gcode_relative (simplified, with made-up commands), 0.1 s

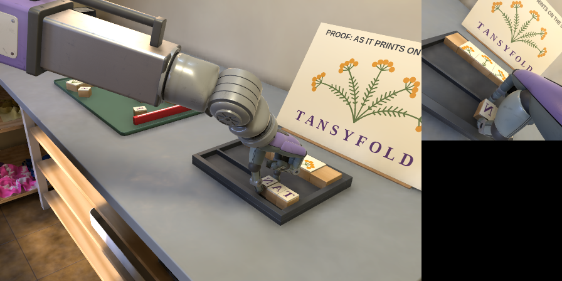R 577 -443 36, 3 2 -100, 100 0 3, 14, tips 16 19 122, 16 64 123, 7 32 70, -8 29 65, -17 31 56. Base. Camera 99 -868 443, 55 70 -46, 79 -61 2

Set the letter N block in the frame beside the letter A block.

G91 G1 X0.0 Y0.0 Z0.0 A0.0 B0.0 C0.0 S13.8
M100 (thumb) 0.4 -1.8 -0.6
